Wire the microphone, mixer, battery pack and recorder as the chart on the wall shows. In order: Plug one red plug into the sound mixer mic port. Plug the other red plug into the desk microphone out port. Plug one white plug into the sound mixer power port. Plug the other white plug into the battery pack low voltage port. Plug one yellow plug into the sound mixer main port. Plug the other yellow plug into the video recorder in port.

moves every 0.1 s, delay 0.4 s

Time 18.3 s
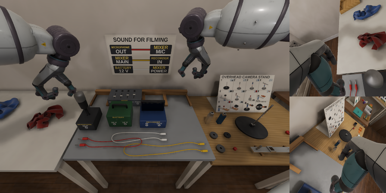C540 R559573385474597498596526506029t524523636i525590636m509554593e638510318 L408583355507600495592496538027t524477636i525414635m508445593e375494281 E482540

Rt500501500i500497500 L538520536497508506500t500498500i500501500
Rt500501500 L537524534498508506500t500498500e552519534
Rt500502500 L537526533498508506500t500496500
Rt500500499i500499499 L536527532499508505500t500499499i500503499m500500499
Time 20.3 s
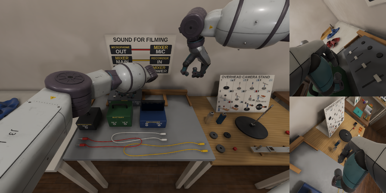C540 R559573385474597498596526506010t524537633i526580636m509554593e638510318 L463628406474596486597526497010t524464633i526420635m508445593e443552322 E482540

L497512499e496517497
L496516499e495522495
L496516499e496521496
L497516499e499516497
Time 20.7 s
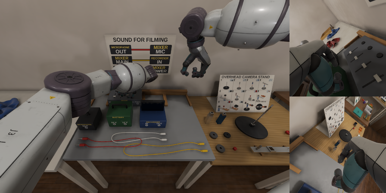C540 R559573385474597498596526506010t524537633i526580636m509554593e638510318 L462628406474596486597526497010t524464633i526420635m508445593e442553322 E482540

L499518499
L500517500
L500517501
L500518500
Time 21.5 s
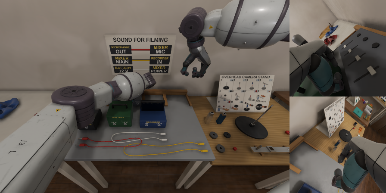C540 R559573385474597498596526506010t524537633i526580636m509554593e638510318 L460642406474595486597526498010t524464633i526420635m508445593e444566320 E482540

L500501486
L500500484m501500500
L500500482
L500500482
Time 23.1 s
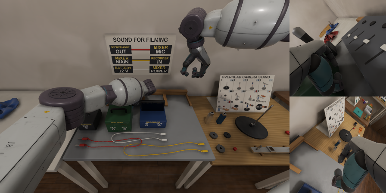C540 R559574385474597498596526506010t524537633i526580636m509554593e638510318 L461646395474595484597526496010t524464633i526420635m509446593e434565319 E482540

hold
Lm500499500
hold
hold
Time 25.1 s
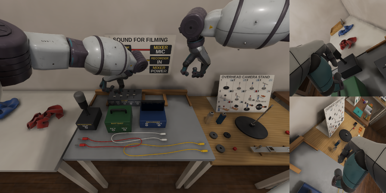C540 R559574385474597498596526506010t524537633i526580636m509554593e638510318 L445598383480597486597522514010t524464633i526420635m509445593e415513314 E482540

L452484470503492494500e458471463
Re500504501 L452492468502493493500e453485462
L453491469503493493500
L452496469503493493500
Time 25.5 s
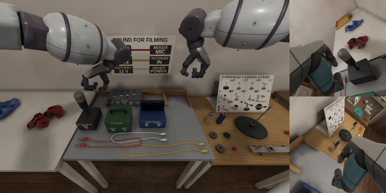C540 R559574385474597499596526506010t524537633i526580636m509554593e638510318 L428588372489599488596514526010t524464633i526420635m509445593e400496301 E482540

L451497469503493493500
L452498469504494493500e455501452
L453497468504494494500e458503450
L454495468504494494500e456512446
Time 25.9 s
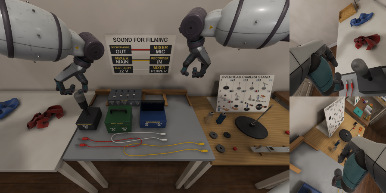C540 R559573385474597498596526506010t524537633i526580636m509554593e638510318 L409584358499600493593503536010t524464633i526420635m509445593e379491283 E482540

L454497467504494494500e459517446
L454494467505494494500e464514443
L456492466504494494500e470511443
L460490465504495495500e474511442
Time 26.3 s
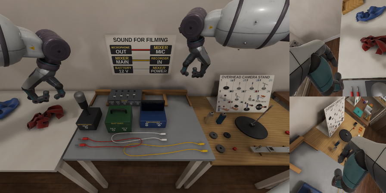C540 R559574385474597498596526506010t524537633i526580636m509554593e638510318 L390584345510600499590492544010t524464633i526420635m509445593e360494262 E482540

L464487466504495496500e479512446
L470486469503496497500e484512453
L476486474503496498500
L483489480502497498500e490515470
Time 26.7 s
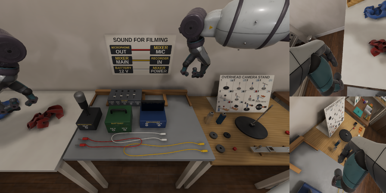C540 R559574385474597498596526506010t524537633i526580636m509554593e638510318 L372580331518598508584481550010t524464633i526420635m509445593e346500237 E482540

L487492485e492516479
L492496492500499499500e495512489
hold
hold
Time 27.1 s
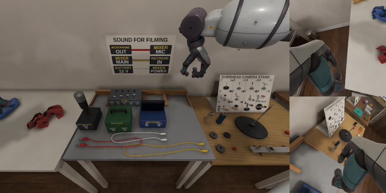C540 R559574385474597498596526506010t524537633i526580636m509554593e638510319 L362575319521597514581475553010t524464633i526420635m509445593e340506219 E482540

hold
hold
hold
B500499500
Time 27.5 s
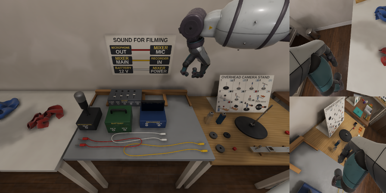C540 R559574385474597498596526506010t524537633i526580636m509554593e638510319 L359574317522596514580474554010t524464633i526420635m509445593e339509216 E482540

B499497498
B497493496
B496489494
B495485492
B493481490
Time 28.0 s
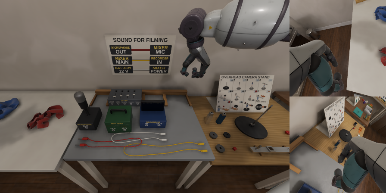C540 R559574385474597498596526506010t524537633i526580636m509554593e638510318 L360574317522597514580474554010t524464633i526420635m509445593e340509217 E482540

B492478489
B491475488
B490472486
B489470484
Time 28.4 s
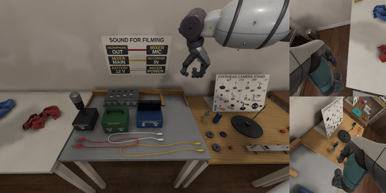C540 R559574385474597498596526506010t524537633i526580636m509554593e640510318 L360574317522596514580474554010t524464633i526420635m509445593e341509217 E482540

B488467482
B487465481
B486463481
B486463481
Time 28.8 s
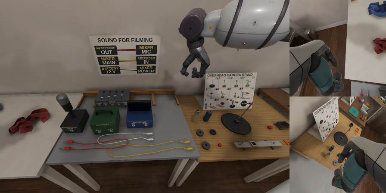C540 R559574385474597498596526506010t524537633i526580636m509554593e641510318 L360574317522596514580474554010t524464633i526420635m509445593e341509218 E482540

B486462480
B485461479
B485460479
B485460479
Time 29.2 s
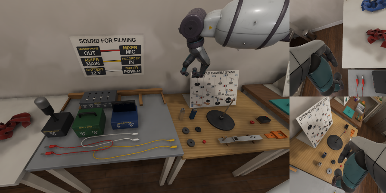C540 R559574385474597498596526506010t524537633i526580636m509554593e641510317 L360574317522597514580474554010t524464633i526420635m509445593e341509218 E482540

B486461479
B486462480
B486463481
B487465482
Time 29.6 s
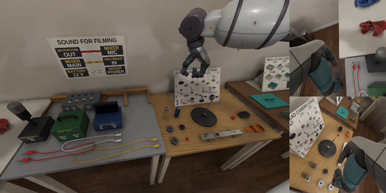C540 R559574385474597498596526506010t524537633i526580636m509554593e641510317 L360574317522597514580474554010t524464633i526420635m509445593e342509218 E482540

B488467483
B489469484
B489472485
B490475486
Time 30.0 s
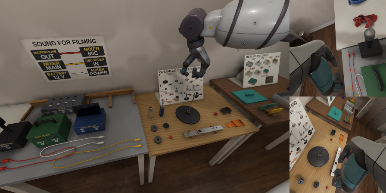C540 R559574385474597498596526506010t524537633i526580636m509554593e640510317 L359574317522597514580474554010t524464633i526420635m509445593e341509218 E482540

B492478488
B494481490
B495485492
B496488494
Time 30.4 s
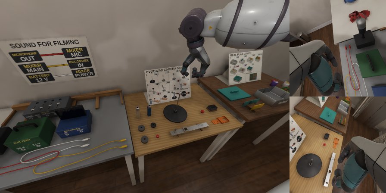C540 R559574385474597498596526506010t524537633i526580636m509554593e639510318 L359574317522597514580474554010t524464633i526420635m509445593e340509217 E482540

B497492496
B498496498
hold
hold
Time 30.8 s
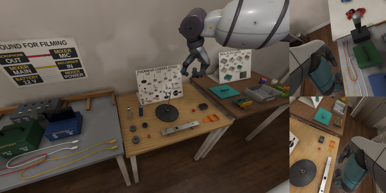C540 R559574385474597498596526506010t524537633i526580636m509554593e638510318 L359574317522597514580474554010t524464633i526420635m509445593e339509217 E482540

hold
hold
hold
hold
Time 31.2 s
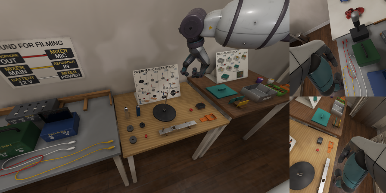C540 R559574385474597498596526506010t524537633i526580636m509554593e637510319 L359574317522597514580474554010t524464633i526420635m509445593e339509217 E482540

hold
hold
hold
E509497
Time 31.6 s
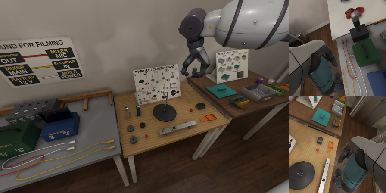C540 R559574385474597498596526506010t524537633i526580636m509554593e638510318 L359574317522597514580474554010t524464633i526420635m509445593e339509216 E482540

E532488
E565475
E598462
E625452
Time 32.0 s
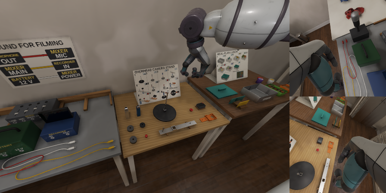C540 R559574385474597498596526506010t524537633i526580636m509554593e638510318 L360574317522597514580474554010t524464633i526420635m509445593e339509217 E482540

E640447
E640447
E627452
E600462
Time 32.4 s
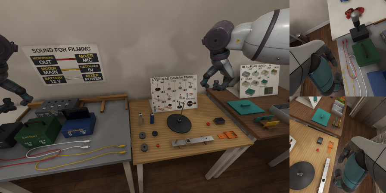C534 R598576362475597506594526480010t524537633i526580636m509554593e656512276 L388576352525597507592474530010t524464633i526420635m509445593e341511260 E498534

E564476
hold
hold
hold
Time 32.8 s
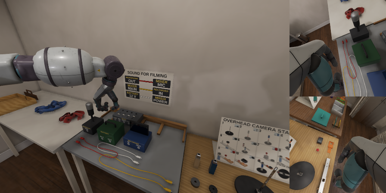C521 R653580286482597519568526431010t524537633i526580636m509554593e655516182 L471580392525597493593474475010t524464633i526420635m509445593e382515341 E531521

hold
hold
hold
L494505504500496500500t500501500i500499500
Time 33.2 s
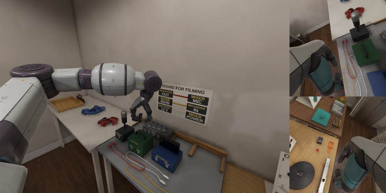C518 R660581260485597521556526421010t524537633i526580636m509554593e645517158 L498581394524597489588474460010t524464633i526420635m509445593e401516358 E540518

L487511510500493501500
L480518515500489501500
L476522518500486501500
L472526521500484501500
L471527522501483501500e491511498
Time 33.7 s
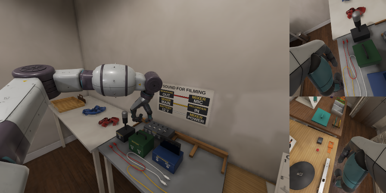C518 R660581260485597521556526421010t524537633i526580636m509554593e645517158 L495583396524597490590474465011t524464633i526420635m509445593e400518359 E540518

L470529522501482502500e492509498
L471530521501481502500
L471532520500481501500
L472534519500482501500
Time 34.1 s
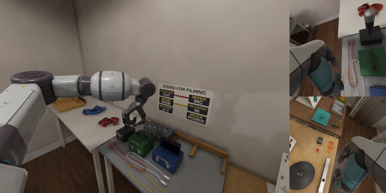C518 R660581260485597521556526421010t524537633i526580636m509554593e645517157 L484594404524597495596476486012t524464633i526419635m509445593e396523358 E540518

L473534518500482501500
L473535517501482502500
L473534517501482502500
L474533516500482501500
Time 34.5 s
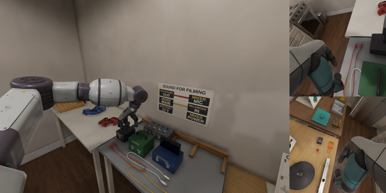C518 R660581260485597521556526421010t524537633i526580636m509554593e645517158 L472607413523597501597477513012t524464633i526419635m509445593e394529358 E540518

L474531516500482501500
L473530516500482501500
L473528516500481501500
L473527516500481501500
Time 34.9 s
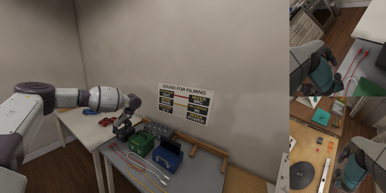C518 R660581260485597521556526421010t524537633i526580636m509554593e645517158 L461622420519598507590480538012t524464633i526419635m509445593e393534358 E540518

L474526516500482501500
L474525516500483501500e504514503
L475525516500483501500e504518503
L476527514500484501500
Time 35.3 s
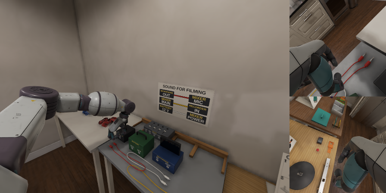C518 R660581260485597521556526421010t524537633i526580636m509554593e645517158 L449634427515598511577481561012t524464633i526419635m509445593e395538359 E540518

L481529511500487501500
L488528508500492501500
L494525503500496501500
L498519501
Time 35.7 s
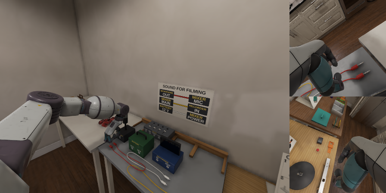C518 R660581260485597521556526421010t524537633i526580636m509554593e645517157 L438645434511599513559483579012t524464633i526419635m509445593e397545361 E540518

L501510500
L500504499
hold
hold
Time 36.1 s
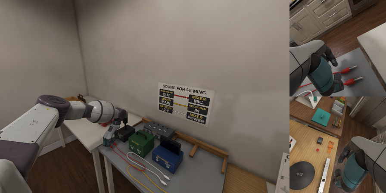C518 R660581260485597521556526421010t524537633i526580636m509554593e645517157 L434655436509599513553484583012t524464633i526419635m509445593e401549363 E540518

L498503502500499500500
L496507503500498500500
L495509504500498500500
L495508504500498500500
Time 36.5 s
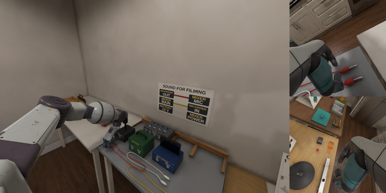C518 R660581260485597521556526421010t524537633i526580636m509554593e645517157 L434656436509599514553484583012t524464633i526419635m509445593e401549363 E540518

L496508502
L498509500
L500509500
L501507500
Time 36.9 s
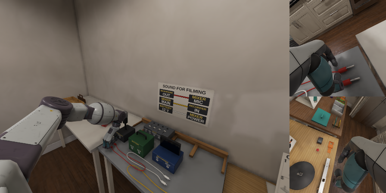C518 R660581260485597521556526421010t524537633i526580636m509554593e645517157 L432659437508599514551484585012t524464633i526419635m509445593e403551363 E540518

L501506500
L500504500
L500503500
L500502500
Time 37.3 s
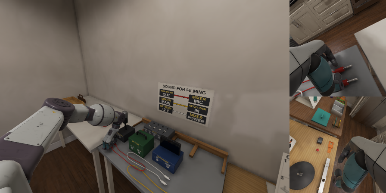C518 R660581260485597521556526421010t524537633i526580636m509554593e645517157 L432663437508599514550484585012t524464633i526419635m509445593e404552364 E540518

hold
hold
hold
L500502500
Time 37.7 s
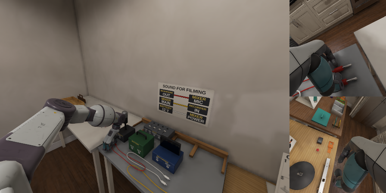C518 R660581260485597521556526421010t524537633i526580636m509554593e645517158 L432664438508599514550484585012t524464633i526419635m509445593e404553364 E540518

L500504500
L500504500500500500500
Lt500501501
Li499498501
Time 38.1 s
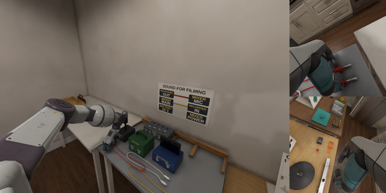C518 R660581260485597521556526421010t524537633i526580636m509554593e645517158 L432664438508599514550484585012t524464633i526420635m509445593e404553364 E540518

L500503501
hold
L500501501
L500499501e502495500
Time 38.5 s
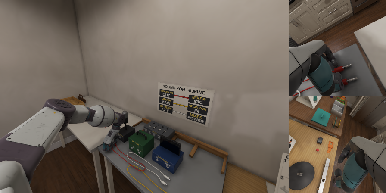C518 R660581260485597521556526421010t524537633i526580636m509554593e645517158 L432664438508599515550483585011t524464633i526420634m509445593e404553364 E540518

L500498500t499501500i499498501
Lt500501500
Lt500500499i500501500
hold
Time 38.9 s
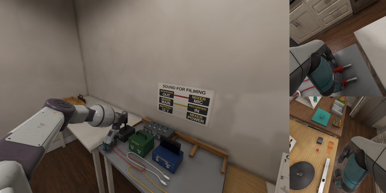C518 R660581260485597521556526421010t524537633i526580636m509554593e645517158 L432664438508599515550483585012t524465633i526419635m509445593e404552364 E540518

Lt500498500i500502499
L500501501t500495501i501505500
Li501505500
L500501500t500497500i501505500
Li500505500
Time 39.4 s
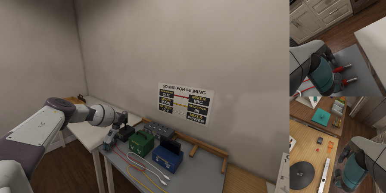C518 R660581260485597521556526421010t524537633i526580636m509554593e645517158 L432664437508599514550483585012t524465633i526419636m509445593e404552364 E540518

Lt500499500i500505500
Lt500498500i500505500
Lt500496500i501505500
Lt500495500i501505500
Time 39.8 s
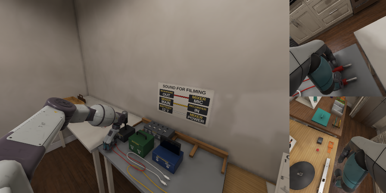C518 R660581260485597521556526421010t524537633i526580636m509554593e645517157 L432664438508599514550484585005t524460633i527425635m509445593e405552364 E540518

Lt500500499i500501499
Lt500498498i500503497m500500498
Lt501496497i501505496m500501496
hold
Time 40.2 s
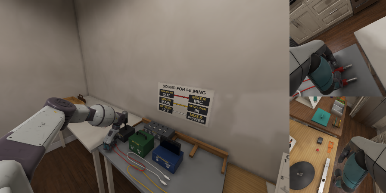C518 R660581260485597521556526421010t524537633i526580636m509554593e645517157 L432664438508599514550484585001t524458634i527429637m509445593e405552364 E540518

Lt501495498m500500496
Lm500500496
L500501500m500500496
Lm500500496
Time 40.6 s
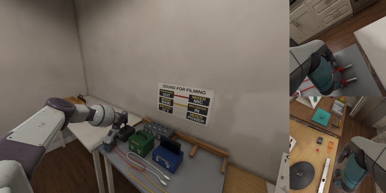C518 R660581260485597521556526421010t524537633i526580636m509554593e645517157 L432664438508599514550484585001t524459633i527429635m509446590e405552364 E540518

hold
Lm500500496
hold
Lm500500496
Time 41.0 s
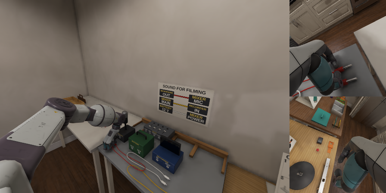C518 R660581260485597521556526421010t524537633i526580636m509554593e645517158 L432664438508599514550484585001t524459633i527429635m509446585e405552364 E540518

hold
hold
L501490500t501491497i502509496m500499500
L503477500500502500500t501486494i502513493m500499501
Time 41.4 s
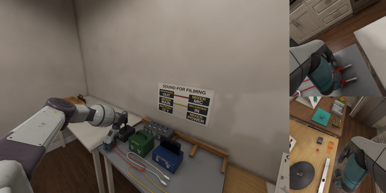C518 R660581260485597521556526421010t524537633i526580636m509554593e645517158 L432664438508599514550484585001t524459633i527429635m509446581e405552364 E540518

L509465500500507499500t502485493i503515492m500499500
L517459500499512499500t502484492i503516491
L522454501498516499500
L526453502498519500500t502484492
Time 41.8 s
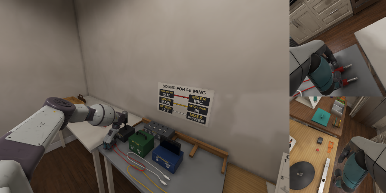C518 R660581260485597521556526421010t524537633i526580636m509554593e645517157 L432660437508599514551483584001t524458633i527430636m509445580e403550363 E540518

L527455502498520500500m500500499e506480502
L528456503498520500500e508480502
L529458506499519500500
L530463509499519500500
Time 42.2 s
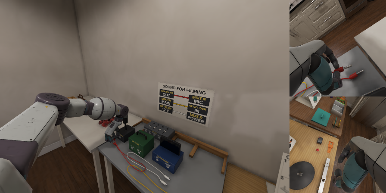C518 R660581260485597521556526421010t524537633i526580636m509554593e645517158 L441641438513599510568484571001t523458634i527430636m509445579e401544363 E540518

L532468514499519501500
L534473518500519501500
L538478524501520501500
L539484530502520501500
